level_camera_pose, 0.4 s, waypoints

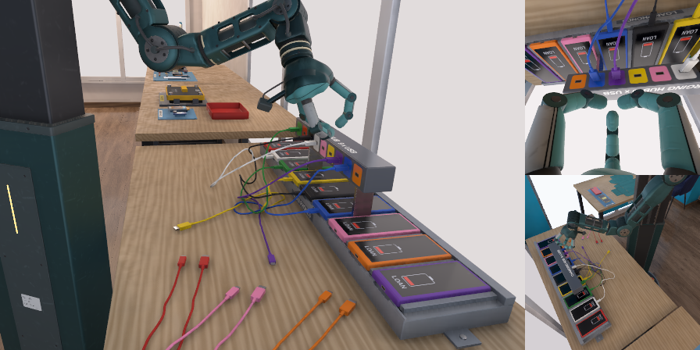R 150 199 769, 55 83 7, 33 -29 90, 18, tips 0 -18 137, 15 9 136, -15 8 137. Base. Camera 412, 2 36 93, 100 -4 0
R538550442555583507533471590018t500500500i500500500m500500500 B500500500

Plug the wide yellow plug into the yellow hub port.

R515559426550584480572472564027t500495500i504502500m495502500
